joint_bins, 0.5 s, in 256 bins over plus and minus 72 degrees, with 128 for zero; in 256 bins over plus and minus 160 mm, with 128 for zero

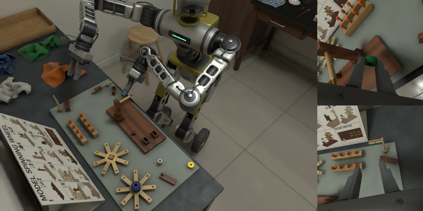R joints 115 62 -103 112 -108 68 64, 531 -269 204, 65 0 -76, -12 -99 -10, 34. L joints 70 0 -83 112 25 -108 24, 410 -90 103, 73 -10 -68, -66 -37 -66, 21. Torso joints 305. Base. Camera 944 473 938, -52 -36 -77, -59 81 2

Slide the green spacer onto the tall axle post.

128 128 128 128 128 128 128 79 151 138 119 149 151 119 218 0 128 128 128 128
